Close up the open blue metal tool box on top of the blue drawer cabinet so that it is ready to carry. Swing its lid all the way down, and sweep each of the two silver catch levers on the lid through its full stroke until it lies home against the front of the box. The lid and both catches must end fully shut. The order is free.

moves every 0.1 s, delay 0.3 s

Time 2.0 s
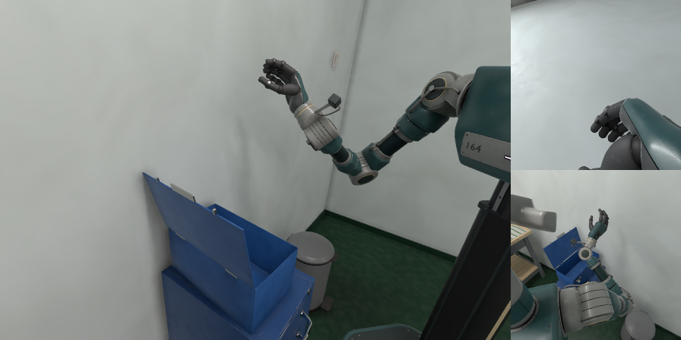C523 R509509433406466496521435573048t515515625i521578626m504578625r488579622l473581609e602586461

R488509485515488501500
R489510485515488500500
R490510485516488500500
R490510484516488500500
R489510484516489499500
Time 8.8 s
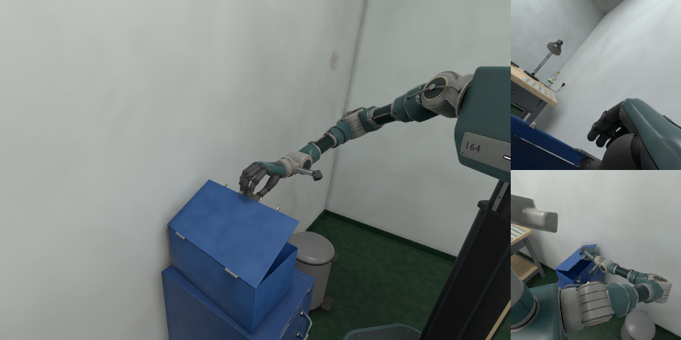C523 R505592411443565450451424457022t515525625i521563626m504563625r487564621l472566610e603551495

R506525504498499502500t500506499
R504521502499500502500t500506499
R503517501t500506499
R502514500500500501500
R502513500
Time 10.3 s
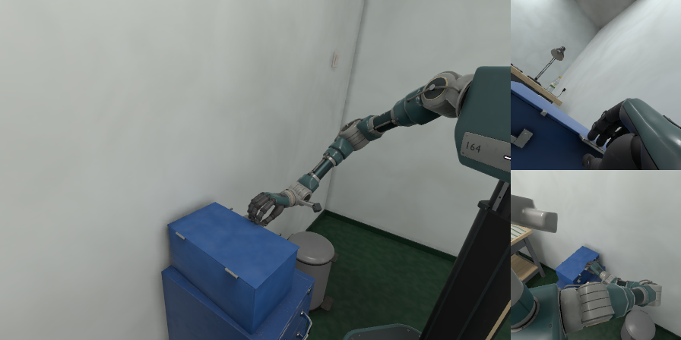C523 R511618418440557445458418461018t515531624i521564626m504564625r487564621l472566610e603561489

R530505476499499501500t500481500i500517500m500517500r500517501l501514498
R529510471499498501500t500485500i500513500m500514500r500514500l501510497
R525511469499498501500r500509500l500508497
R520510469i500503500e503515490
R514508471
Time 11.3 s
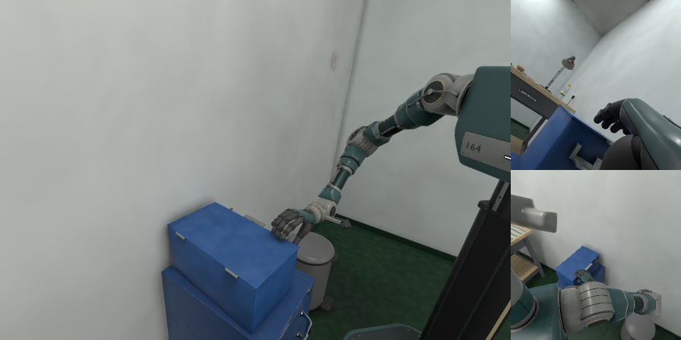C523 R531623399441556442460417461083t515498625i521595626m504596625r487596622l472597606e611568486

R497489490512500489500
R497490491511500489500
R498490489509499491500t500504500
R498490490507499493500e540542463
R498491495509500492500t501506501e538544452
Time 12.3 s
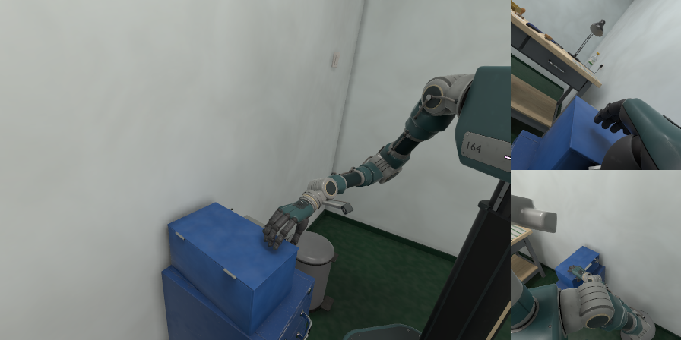C523 R527617391463585463440448439083t515497624i521595626m504596625r487596622l472597606e627588468

R496502498512500489500t498500500
R498506498509499491500
R499508499506498494500
R499509501503496497500t498499500
R499510503501493498500t498499500
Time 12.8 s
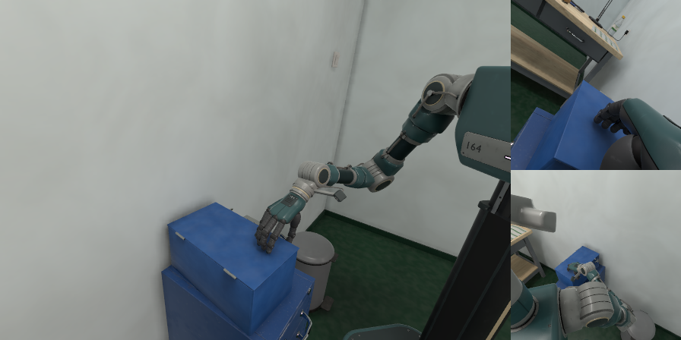C523 R524616391485598485430479431081t517500624i521596626m504596625r487596622l472597606e615591459

R498510503501490498500
R497510503502489498500t497499500
R497510504502489498500t495499500
R498510504502491498500t492499500m501501503
Rt490499499
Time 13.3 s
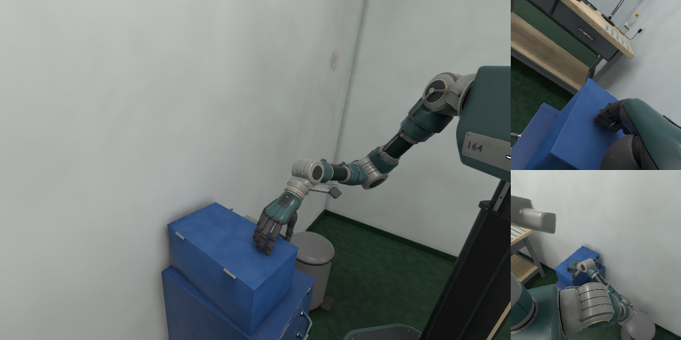C523 R523616391489599487436483425082t518499625i521596626m504596624r487596622l472597606e609588461

R500509500502501498500t487499499
R502508498502507497500t485498499
R503503497503509497500t484498499
R504496498503508497500t486499499
R505489501500505500500t494499499
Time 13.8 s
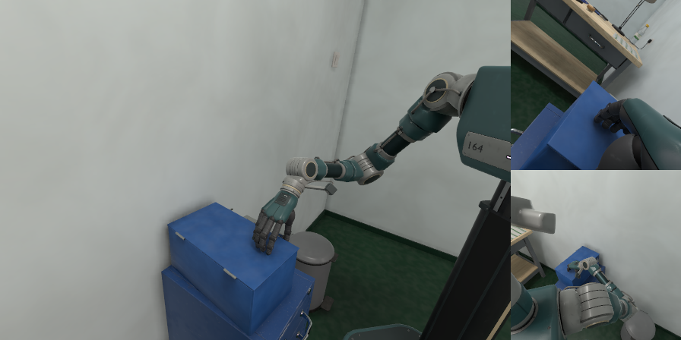C523 R523616392490598486443483420082t522499625i521596626m504596625r487596622l472597606e607587463

R507483506495503504500t501505500i500497500m500498499
R507483514492502508500t504513502i500494501m500496499
R505486521490502510500t504520501i499490501m500494499
R498491529490502510500t502495499i500503499m500501499
R491495535490503510500i500506499e522488522
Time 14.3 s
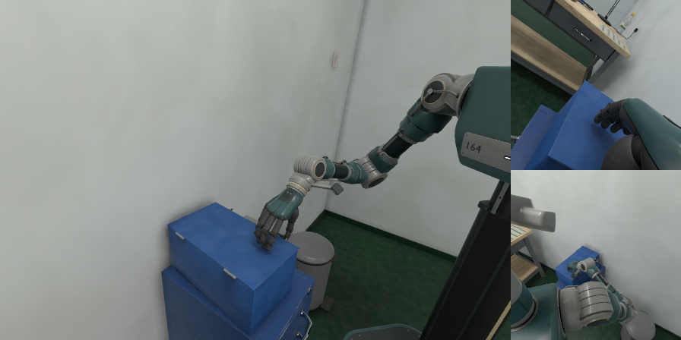C523 R525612392487598486433481428082t512499625i521595626m504596627r487596622l472597606e612588462

R483500539489503511500e515488520
R477506539489502511500e507489516
R473509537491502510500e500496506
R475509531492502509500e497505492
R481508523493501508500e497511485
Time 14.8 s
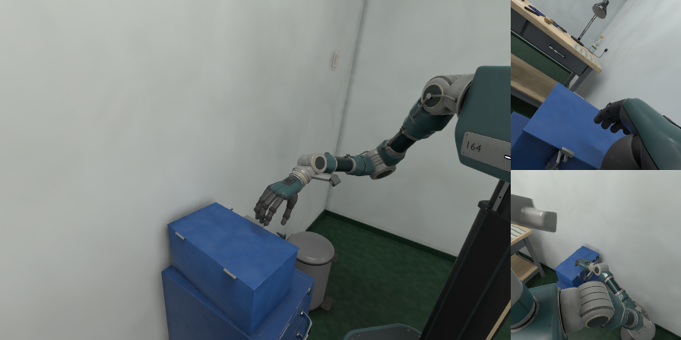C523 R521608407469590469436456437081t515499624i521596625m504595625r487596622l472597606e624583473

R486506516495500506500
R492504509
R497501503499500502500
R501500500500500501500
hold
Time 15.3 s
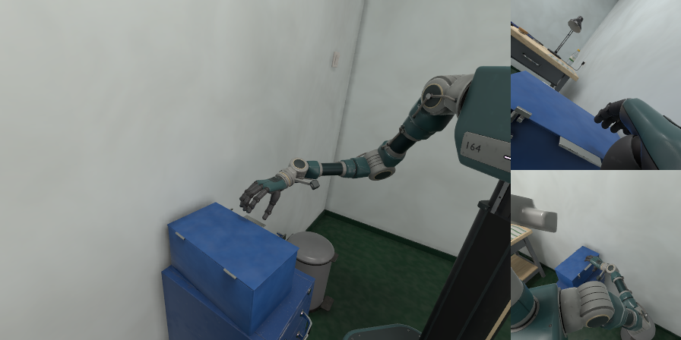C523 R509612422455579457443438446083t515498624i521596625m504596625r487596622l472597606e623585471

R501499498
hold
R499500501
R494503507497501503500
R486507515494501506500
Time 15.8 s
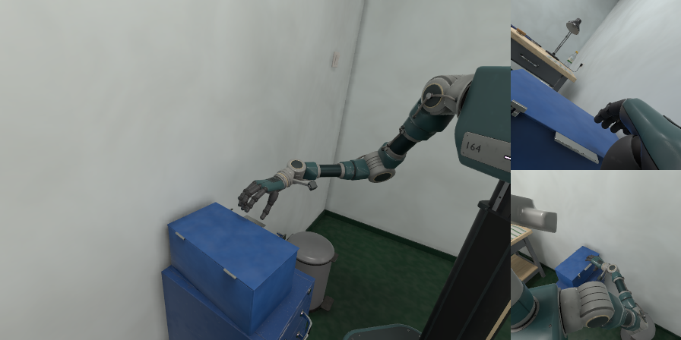C523 R508612423454578456444437447083t515498624i521596625m504596625r487596622l472597606e622586469

R478512521492501509500
R472514526491501510500
R469517525492501509500
R469516521493501508500
R471514514495500506500
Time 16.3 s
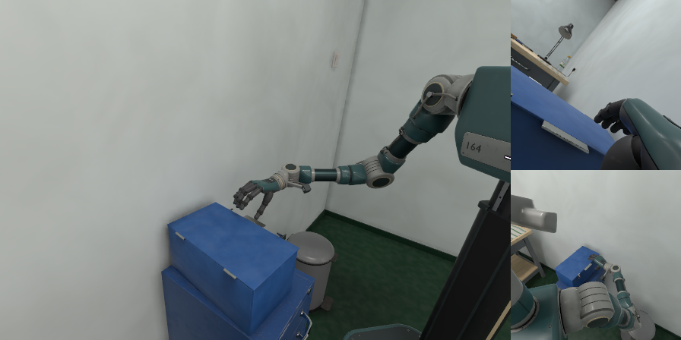C523 R502615429448570452448429452083t515498624i521596625m504596625r487596622l472597606e618590462

R474511507497500504500
R479506498
R484502492502501499500
R488497491505501496500
R490493493508501493500
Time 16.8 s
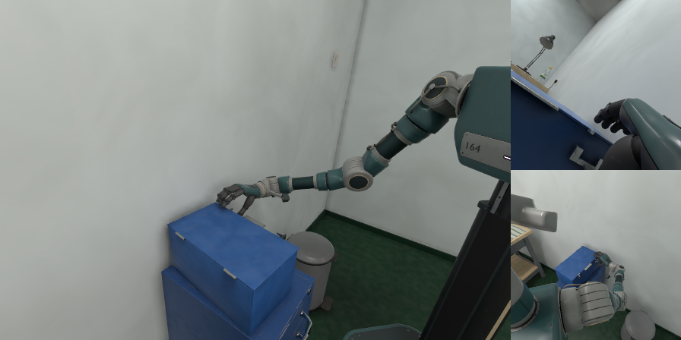C523 R485622438439556444459417462083t515498624i521596625m504596625r487596622l472597606e594587452

R491490496512502490500
R492489498514504490500
R492487499515505491500t500502501e506493522
R494488497516505491500t500503501
R496489495517505492500t500504501
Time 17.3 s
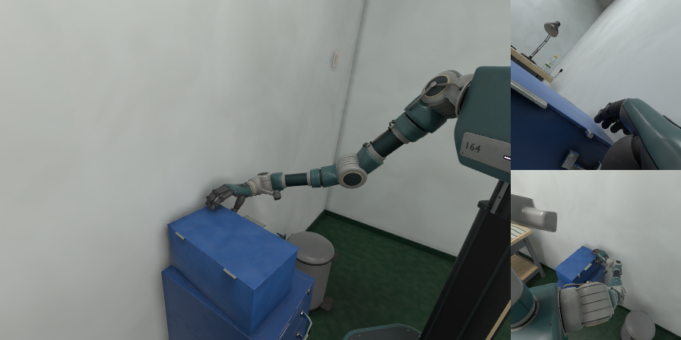C523 R478621435444567451451426455085t515496624i521596625m504596625r487596622l472597606e591584453

R498490493517505494500
R498490493517505495500t501505501
R498491492517505496500t501506501
R498493491518505497500
R499496491518504498500t501505501
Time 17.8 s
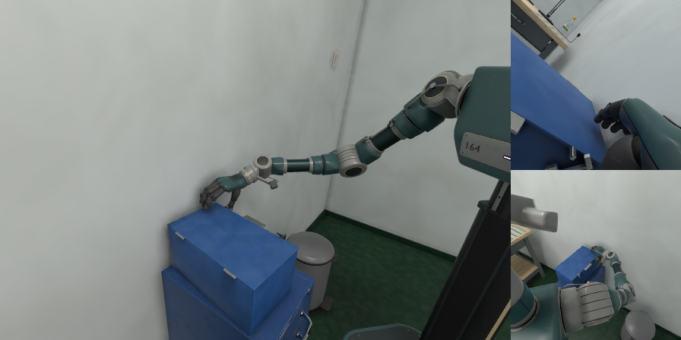C523 R475617435453586479436451441086t515495624i521596625m504596625r487596622l472597606e593579465

R500501493517503498500
R501505495515503497500t501501500
R501507497510504498500t502500500
R501507497505504499500
R503507497502506499500t503499500
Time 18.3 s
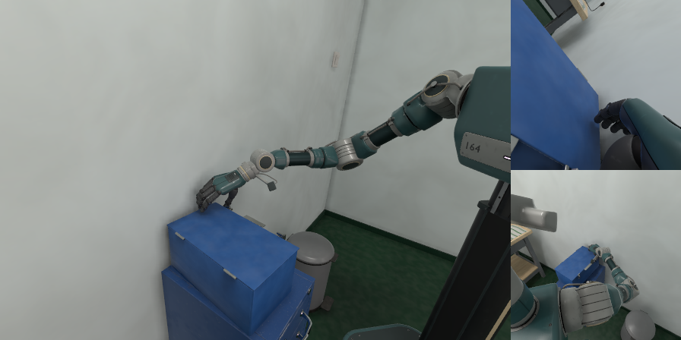C523 R474615432457590511429474434080t514501625i521596625m504596625r487596622l472597606e589575467

R504507496501509498500t504499500i501498500
R505507495500511498500
R505507494500512499500t507499501
R505507494500512499500t510499501i501496501
R506507493500511499500t513499501
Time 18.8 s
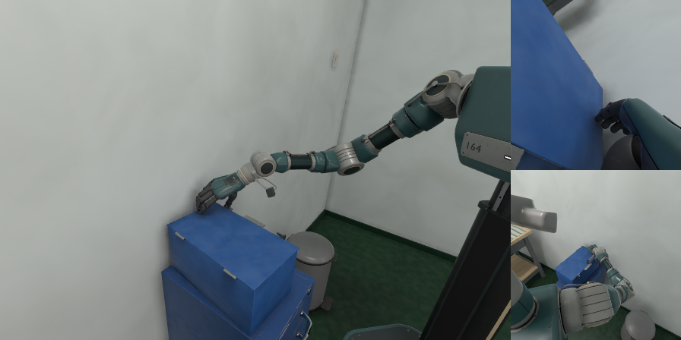C523 R474616432461589523423482439082t511499624i520598625m504596625r487596622l472597606e589578462

Rt516499501i500495501
Rt518500501
Rt520500501i500495501
Rt521500500
Rt521500500
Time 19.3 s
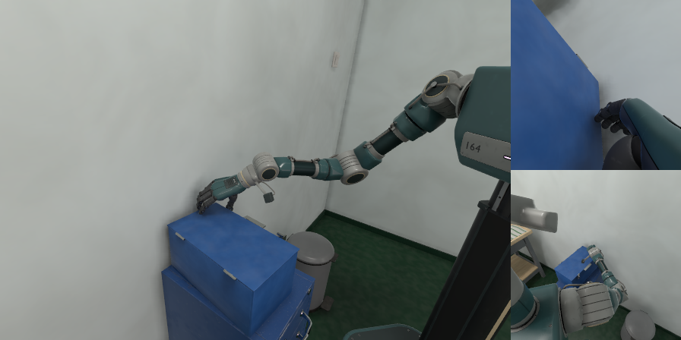C523 R475616430465589530414482453083t506498624i521597625m504596625r487596622l472597606e590583455

Rt521501500i500496501
R504509497499502499500t521501500
R503509498499500499500
R502508499499495499500t520501501
R501506501499490499500
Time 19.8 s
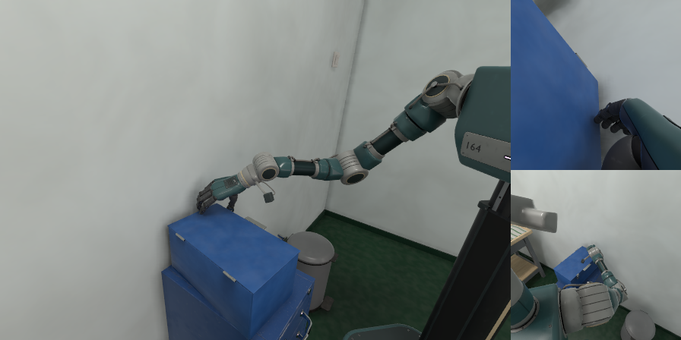C523 R475616430465589530414482452083t512497624i521595625m504596625r487596622l472597606e590583455

R501500502499489500500i501499500
R502494504498491501500t513504500
R504487506495493502500i501501500
R508481509492495503500t503497500i500507500m500505500r500505500l500504498
R515480512489496503500t499492499m500508500r500507500l500506497
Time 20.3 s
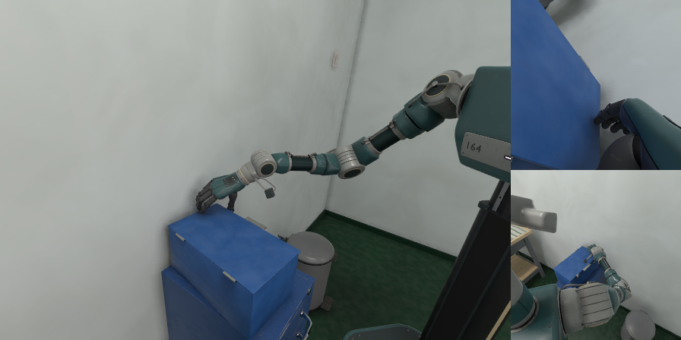C523 R475615431463589526420483442083t524496625i521593626m504596625r487596622l472597606e588579460

R522481512486496503500t488492499i499507499
R528483507484495503500t487496499i500504499
R532483503483494502500t487498500
R534486500483493501500i500501500
R534489501483493501500
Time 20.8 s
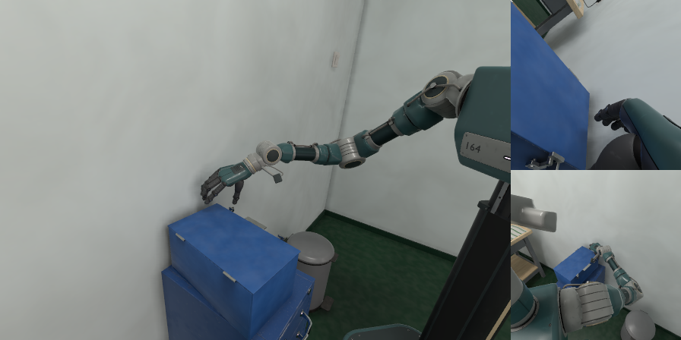C523 R480607435457590507427471438094t528492624i521600626m504602625r487603622l472602604e595574473

R534492502484493500500
R532493503485494500500
R526494502487495500500
R519497501491496500500
R510498500
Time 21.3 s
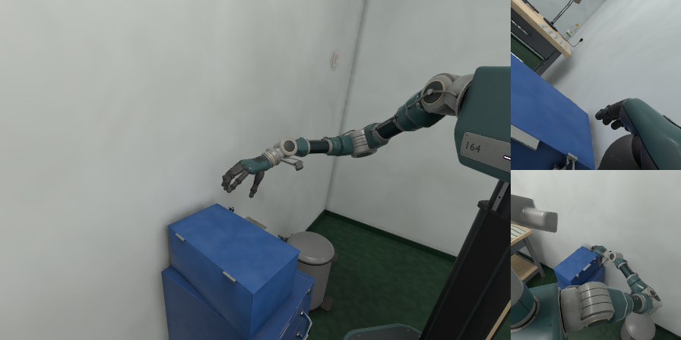C523 R497601435456586476436451441096t515490624i521603625m504603625r487603622l472603603e611569486

hold
R501499499
hold
hold
R501499499499500500500
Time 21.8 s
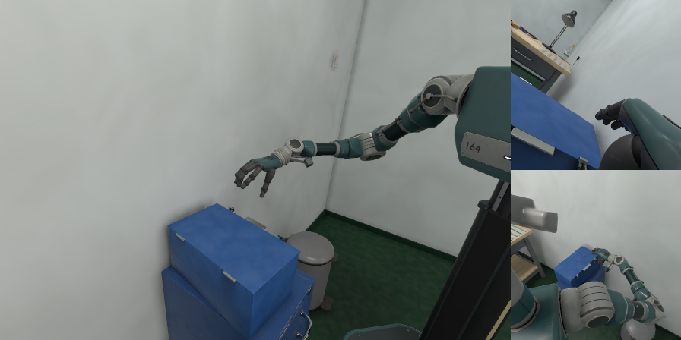C523 R505599436457582462439443445096t515490624i521603625m504603625r487603622l472603603e618571486

hold
R501500499500500500500
hold
hold
hold
hold
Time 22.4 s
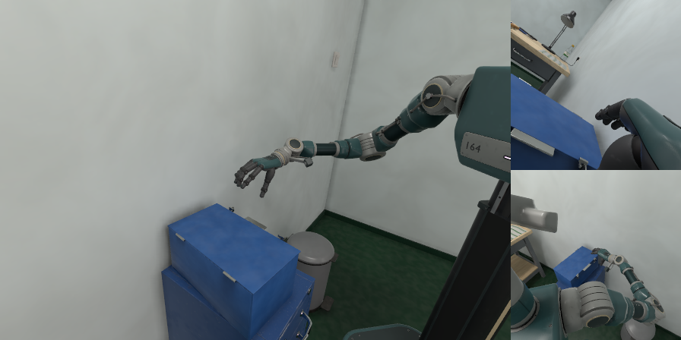C523 R505599436457582461439442445096t515490624i521603625m504603625r487603622l472603603e618572486

hold
hold
hold
hold
hold
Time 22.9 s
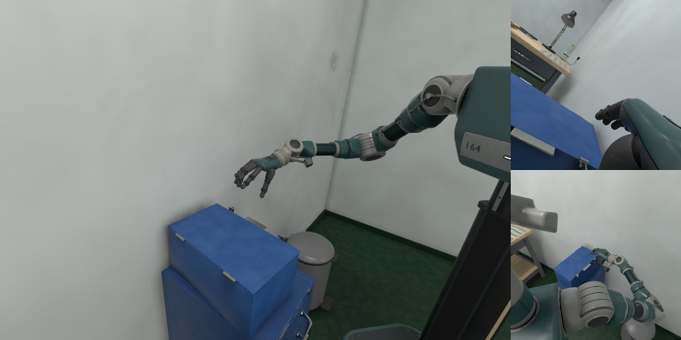C523 R505599436457582461439443445096t515490624i521603625m504603625r487603622l472603603e618572486

hold
hold
hold
hold
hold
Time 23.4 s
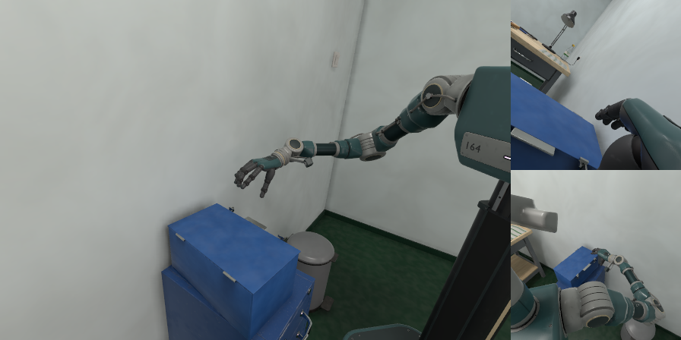C523 R505599436457582461439443445096t515490624i521603625m504603625r487603622l472603603e618572486

done
